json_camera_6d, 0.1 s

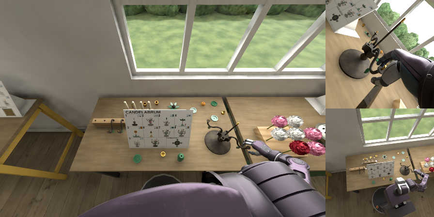R 490 229 674, -7 33 94, -45 -85 27, 36, tips 12 15 104, 20 63 105, 5 64 106, -8 35 52, -18 34 47. Base. Camera 839, 0 -57 -82
{"arm": {"position": [0.490, 0.229, 0.674], "rotation": [-0.888, 0.406, -0.214, -0.453, -0.851, 0.265], "gripper": 0.036, "thumb": [0.012, 0.015, 0.104], "index": [0.020, 0.063, 0.105], "middle": [0.005, 0.064, 0.106], "ring": [-0.008, 0.035, 0.052], "little": [-0.018, 0.034, 0.047]}, "base": [0.000, 0.000, 0.000]}

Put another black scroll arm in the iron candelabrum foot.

{"arm": {"position": [0.491, 0.225, 0.668], "rotation": [-0.888, 0.407, -0.214, -0.453, -0.851, 0.265], "gripper": 0.036, "thumb": [0.012, 0.015, 0.104], "index": [0.020, 0.063, 0.105], "middle": [0.005, 0.065, 0.105], "ring": [-0.008, 0.034, 0.054], "little": [-0.018, 0.034, 0.047]}, "base": [0.000, 0.000, 0.000]}
